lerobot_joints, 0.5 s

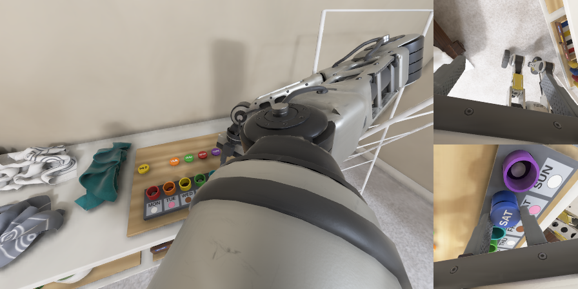R joints 70 124 -104 134 -87 55 -71, 169 -394 67, 7 25 -96, -96 27 0, 40. L joints -25 126 40 115 124 -85 44, 362 269 305, 0 0 -100, 0 -100 0, 110. Torso joints 413. Base. Head -66 43. Camera 74 -76 491, 30 -67 -68, -91 -41 0
{"right_j1.pos": 70.5, "right_j2.pos": 124.1, "right_j3.pos": -103.7, "right_j4.pos": 134.0, "right_j5.pos": -87.1, "right_j6.pos": 55.1, "right_j7.pos": -71.4, "right_grip.pos": 36, "left_j1.pos": -24.5, "left_j2.pos": 126.1, "left_j3.pos": 39.8, "left_j4.pos": 115.1, "left_j5.pos": 123.5, "left_j6.pos": -84.8, "left_j7.pos": 43.5, "left_grip.pos": 100, "t1.pos": 412.6, "forward.pos": 0.0, "left.pos": 0.0, "turn_left.pos": 0.0, "pan.pos": -66.1, "tilt.pos": 43.0}

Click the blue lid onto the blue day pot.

{"right_j1.pos": 69.7, "right_j2.pos": 121.5, "right_j3.pos": -107.1, "right_j4.pos": 132.1, "right_j5.pos": -89.3, "right_j6.pos": 51.5, "right_j7.pos": -70.9, "right_grip.pos": 25, "left_j1.pos": -24.7, "left_j2.pos": 126.6, "left_j3.pos": 40.0, "left_j4.pos": 114.9, "left_j5.pos": 123.7, "left_j6.pos": -84.8, "left_j7.pos": 43.6, "left_grip.pos": 100, "t1.pos": 412.0, "forward.pos": -0.1, "left.pos": 0.0, "turn_left.pos": 0.0, "pan.pos": -65.9, "tilt.pos": 43.0}
